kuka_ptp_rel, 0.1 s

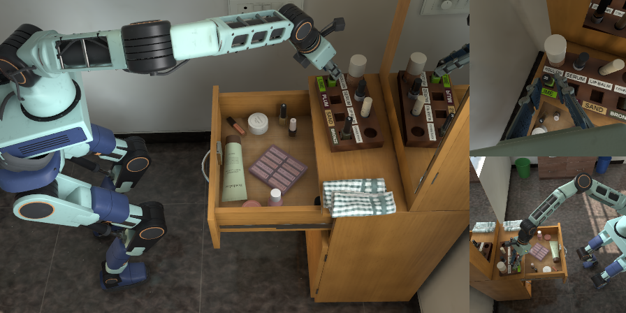R joints 43 67 58 75 123 -37 1, 756 -82 840, 49 17 -86, 31 -95 -1, 30. Torso joints 291. Base. Camera 281 -912 1817, 12 55 -83, 95 -30 -6

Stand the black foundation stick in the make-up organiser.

PTP_REL {A1 0.73, A2 -0.69, A3 0.15, A4 1.18, A5 0.04, A6 0.23, A7 0.28}
